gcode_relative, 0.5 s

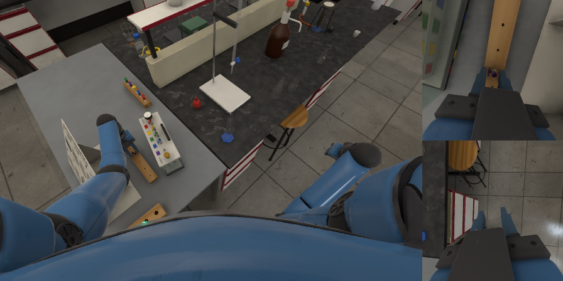R 357 -529 225, 37 -30 -88, -63 -77 0, 36. L 515 385 46, -19 -16 -97, -62 78 0, 29. Base. Camera 96 -4 885, 48 -3 -88, -6 -100 0

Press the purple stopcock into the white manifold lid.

T2 G91 G1 X-0.2 Y0.7 Z-10.9 A0.3 B0.3 C0.0 S0.2
